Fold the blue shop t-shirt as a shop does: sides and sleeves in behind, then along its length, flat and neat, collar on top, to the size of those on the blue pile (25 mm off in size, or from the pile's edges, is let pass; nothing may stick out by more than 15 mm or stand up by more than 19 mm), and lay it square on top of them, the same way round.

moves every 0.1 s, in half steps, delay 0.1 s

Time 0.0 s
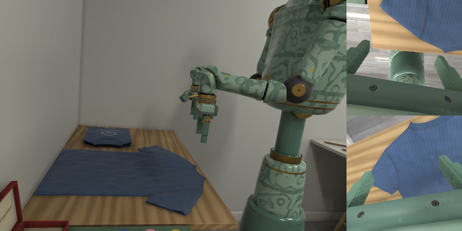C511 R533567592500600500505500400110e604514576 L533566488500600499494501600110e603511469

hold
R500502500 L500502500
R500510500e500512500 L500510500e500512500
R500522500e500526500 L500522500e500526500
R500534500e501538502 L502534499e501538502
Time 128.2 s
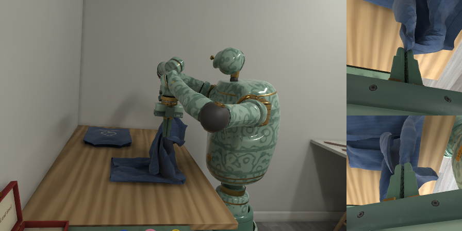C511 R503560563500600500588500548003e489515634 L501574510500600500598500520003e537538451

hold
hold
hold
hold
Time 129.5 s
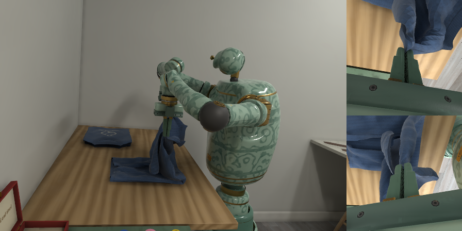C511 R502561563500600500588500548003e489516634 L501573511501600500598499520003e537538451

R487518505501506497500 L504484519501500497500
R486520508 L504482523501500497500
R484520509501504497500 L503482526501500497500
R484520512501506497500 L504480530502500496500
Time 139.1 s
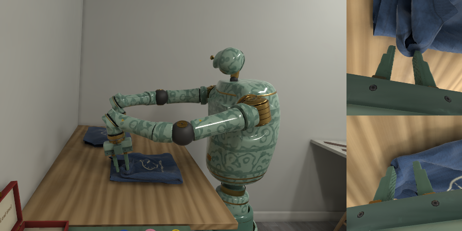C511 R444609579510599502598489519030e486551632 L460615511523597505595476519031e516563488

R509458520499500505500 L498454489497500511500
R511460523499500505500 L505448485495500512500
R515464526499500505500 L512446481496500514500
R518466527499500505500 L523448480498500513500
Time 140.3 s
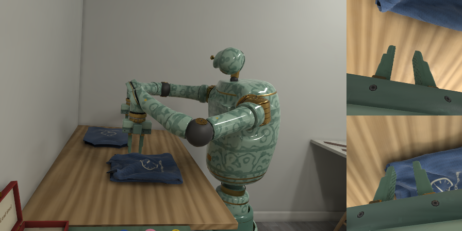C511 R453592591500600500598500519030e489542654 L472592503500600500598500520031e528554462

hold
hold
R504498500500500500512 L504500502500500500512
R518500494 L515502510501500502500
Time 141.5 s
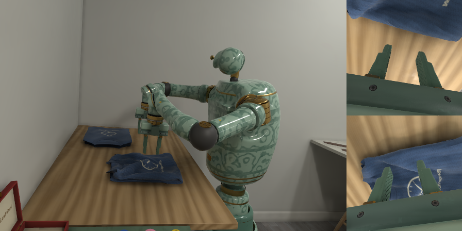C511 R474595586496600499598504520042e491542657 L489595515496600499598504520043e532556458

R579512482e497506490 L563510540501500502500
R580512483499500503500e496504489 L565514541499502503500
R580512483 L565516541
R577518485 L564520539501500502500e494516513
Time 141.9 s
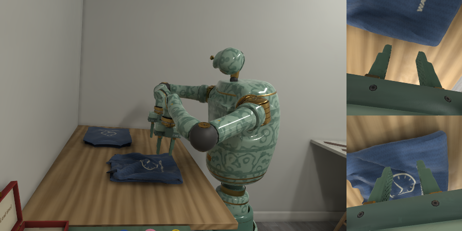C511 R488598582494600499598506519042e490542656 L500598523494600499598506519043e532557458

R572522488499500503500 L560522535501500502500e495520515
R565528492 L554528529499500503500e496522514
R557534495 L549534525
R546538496501500502500 L539536519501500502500
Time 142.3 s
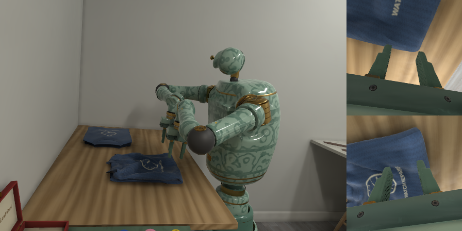C511 R504603580492600498598508519042e488544651 L513603530492600499598508519043e531560461

R537540499499498503500 L530538512501500502500
R531540501 L526538508
R523534503 L520532507
R512520500 L512518505
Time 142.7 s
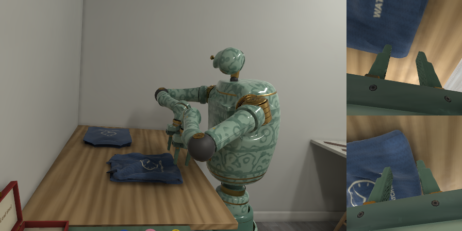C511 R513612580491600498598509520042e488550647 L521612534491600499598509519043e532567463

R504506500
L500500500
hold
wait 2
R503516501501502502500 L509516499499500503500
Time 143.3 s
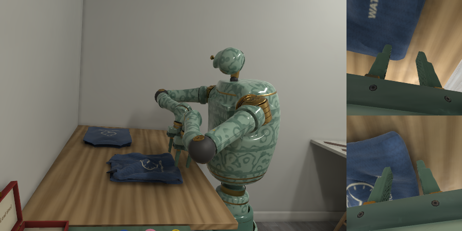C511 R514614580491600498598509520042e488553647 L522614534491600499598509519043e533569463

R505532501 L516530500
R508534502501500502500 L514532501498500501500e515534503
R505528501 L505528501
R497526499 L497528499
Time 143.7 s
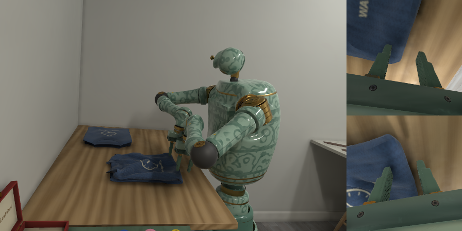C511 R515620580490599498598510519042e489556646 L524620534490599498598510519043e535574464

R490526499 L492526498
R487526498 L487526498
R487524498 L487524498
R493514500 L493514500
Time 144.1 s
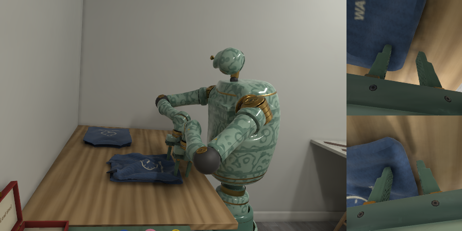C511 R512626580490599499598510519042e490561647 L522626534490599498598510519043e538578464

hold
hold
hold
R500502500 L500500500
L500502500
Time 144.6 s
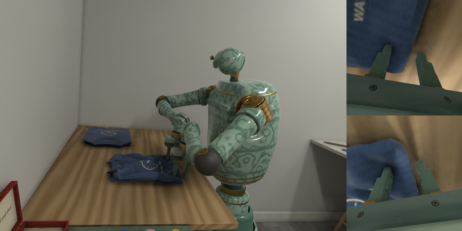C511 R512627580490599498598510519042e491562647 L521627533490599498598510519043e539579464

R500504500 L500504500
R500504500 L502506499
R502504499 L502506499
R502504499 L500504500
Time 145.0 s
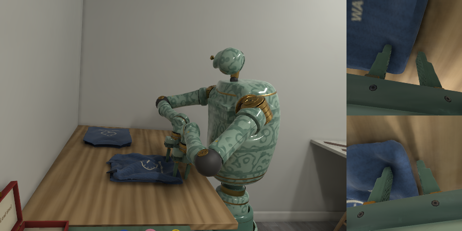C511 R512628580490599498598510519042e491563647 L521628533490599498598510519043e539580464

R500504500 L500504500
L501504502
R501502502
L500502500
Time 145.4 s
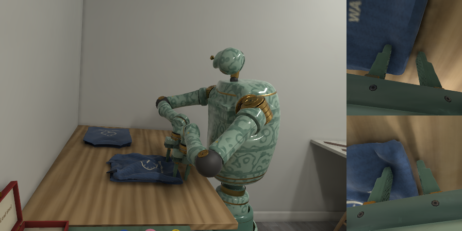C511 R512628579490599498598510519042e491563647 L521629533490599498598511519043e540581464

hold
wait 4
R502504499 L500502500
L500504500
R500502500500500500496 L500504500500498500495
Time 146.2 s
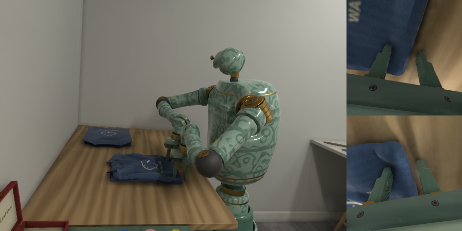C511 R512629579490599498598511519042e491563647 L521629533490599498598511519042e540581464

R498502501
R497504499500500500496 L500502500500500500497
R497504499 L497504499
R497502499499500498496 L497504499502500499495
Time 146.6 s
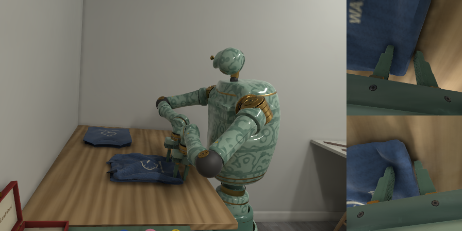C511 R511629579489599498597511519034e491563647 L520630533489599497597511520035e540581464

R496504500 L497504499
R496504500500500500495 L497504499499500498496
R495504499 L497504499
R496504500502500499496 L497504499499500498496
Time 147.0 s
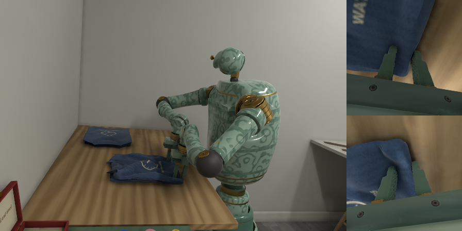C511 R510629579489599498597511520026e491563648 L519630533489599498597511520026e540581464

R496504500 L495504499
R495504499499500498495 L495506499502502499495
R495504499
R495504499500502500494 L496504498499500498494
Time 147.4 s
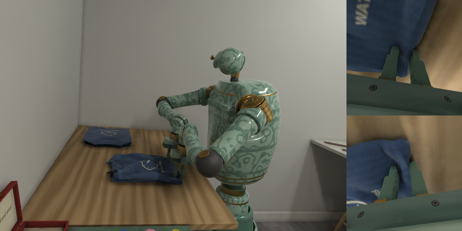C511 R510629579489599498597511520019e491563648 L519629533489599498598511519020e540581464

R493504500 L495504499
R493506500500500500495 L495508499500500500495
R494504501 L495506499500500500500
R494506501502500499495 L495504496499500498496
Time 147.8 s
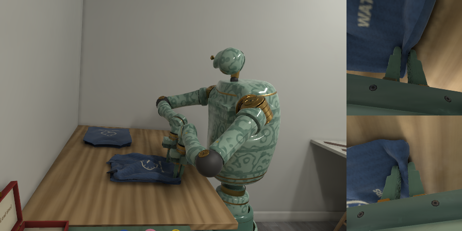C511 R509628579489599498597511519013e491563648 L518629533489599498597511519012e540581464

R493506500 L494506497
R492504498500500500495 L494506497500500500495
R495504499500500500495 L496504498498500501495
hold
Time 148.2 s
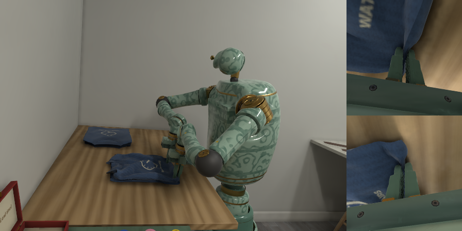C511 R508629579490599498598511519004e491563648 L517629533490599498598511519007e540581464

hold
hold
R498504501500500500490 L499504498500500500500
R498506501
hold
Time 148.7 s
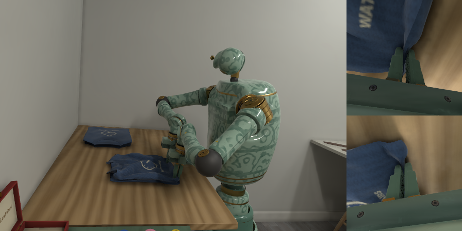C511 R508629579490599499598510520004e491563648 L517629533489599498598511519007e540580464

L499506498
hold
L499504498
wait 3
R497490499 L499490498
R497474499 L499476498499500498500
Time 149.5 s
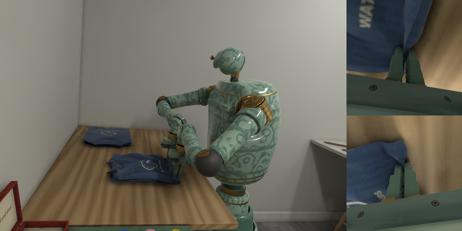C511 R508629579490599498597510520004e491563648 L517629533489599498598511519007e540580464

R497464499499500498500 L497464499
R499456498 L498456501501500497500
R497450499501500497500 L497450499
R495448499 L496448498501500497500
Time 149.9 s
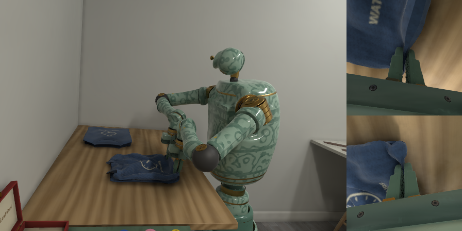C511 R507622579490600498598510519003e490558648 L516622533491600498598510519007e536575463

R489444497501500497500 L492444498
R489440497 L487442498498500497500
R485440497501500497500 L485440497500500496500e479452500
R482438497501500497500 L482438497e483454498
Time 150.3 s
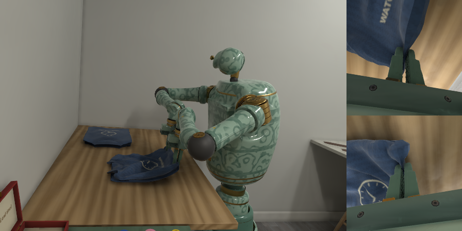C511 R505610578492600498598508520003e488548648 L514610532492600498598508520007e531565463

R479438496500502496500 L478436494501500497500e485450497
R476436495 L476436495e486448499
R474436494501500497500 L475438496500500496500e487448501
R472440495 L474438494e489450502
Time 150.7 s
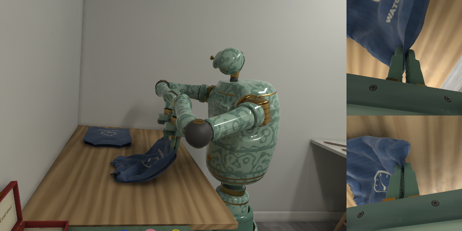C511 R501596577495600498598506519003e488538649 L510597531494600499598506520007e528554462

R471442494501500497500 L471440494501500497500e492454502
R469442495501500497500 L471442494501500497500e493456504
R468444493501500497500 L468446493e492460507
R468448493501500497500 L468448493499500498500
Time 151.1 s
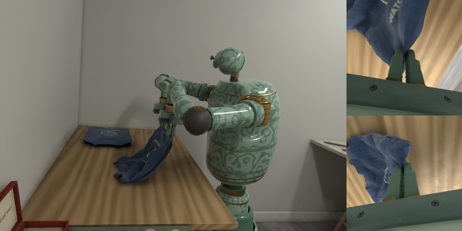C511 R495585576496600499598504519003e488529649 L504585530497600500598503520007e526544463

R468454493 L468452493501500497500
R469456495 L469456495501500497500
R472460495501500497500 L471460494499500498500
R474464494 L474464494499500498500
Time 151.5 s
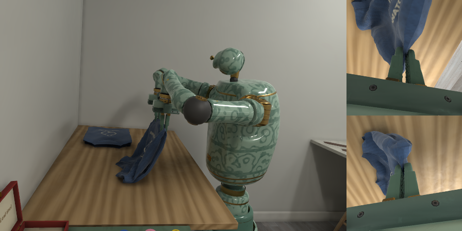C511 R487573574498600499598502519003e489523647 L497573529499600500598501520007e524536464

R476468495 L476468495
R480472498 L479474496
R490484499 L490484499500500500500
R497494499 L497494499
